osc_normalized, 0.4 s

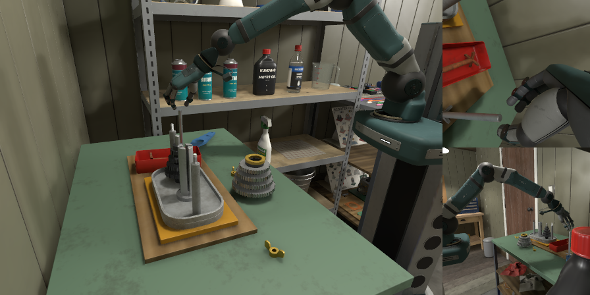R 749 -116 972, 18 -43 -88, 92 40 0, 30, tips 15 25 124, 24 69 126, 6 70 125. Camera 716 764 1176, -11 -92 -38, -99 12 1

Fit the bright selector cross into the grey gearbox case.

[-0.002, -0.024, -0.138, 0.000, 0.000, 0.000, 0.46, -0.001, 0.022, -0.006, 0.000, -0.018, -0.006, 0.000, -0.006, 0.000]
